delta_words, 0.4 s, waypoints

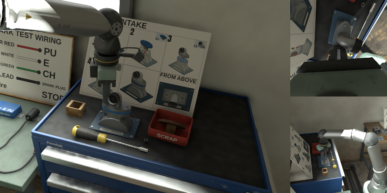R -72 422 588, 0 100 0, 14 0 -99, 9. Camera 522, 6 57 82, 99 -11 0

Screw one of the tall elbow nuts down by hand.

R right 0 cw 50 close 9
